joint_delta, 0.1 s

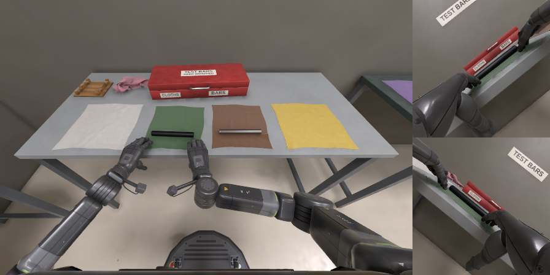R joints 35 17 -80 106 -35 -72 79, 442 58 837, 57 12 -81, 79 17 59, 96, tips 16 -12 123, 21 105 124, 4 107 125, -12 106 122, -28 104 102. L joints -11 41 -12 118 -2 -24 40, 448 253 838, 57 -12 -81, -79 16 -59, 96, tips 15 12 123, 21 -103 125, 4 -106 125, -12 -107 122, -28 -103 103. Torso joints 308. Base. Head 0 49. Camera 82 1 1395, 64 0 -77, 0 -100 0

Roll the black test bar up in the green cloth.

R490501495512500488493492t500500501i500487503m500499500r500500500l500501499 L478501507513496495500491t500500500i500512503m500500500r500501500l500499499 B500500500
